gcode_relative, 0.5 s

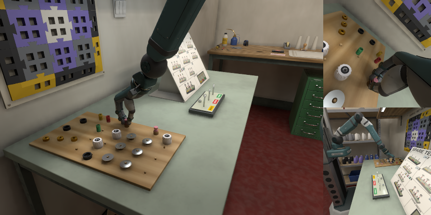R 652 -151 33, 0 0 -100, 96 -27 0, 4, tips 15 37 124, 25 55 126, 6 56 125. Base. Camera 316 395 375, 32 -85 -42, -93 -36 0

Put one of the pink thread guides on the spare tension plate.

G91 G1 X-3.8 Y-6.7 Z48.6 A-0.1 B0.0 C-0.8 S0.0
